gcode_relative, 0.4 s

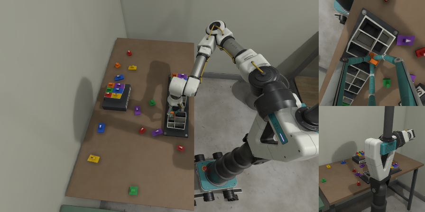R 353 -327 936, 1 0 -100, 98 -22 1, 10, tips 0 -9 198, 11 6 198, -10 6 198. Base. Camera 503 196 1946, -6 -50 -86, -99 12 0

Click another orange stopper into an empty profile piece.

G91 G1 X4.1 Y5.4 Z22.7 A0.0 B0.0 C0.0 S14.3
M100 (thumb) 0.0 -11.8 3.2
M100 (index) 20.0 7.5 7.3
M100 (middle) -18.0 7.5 6.9
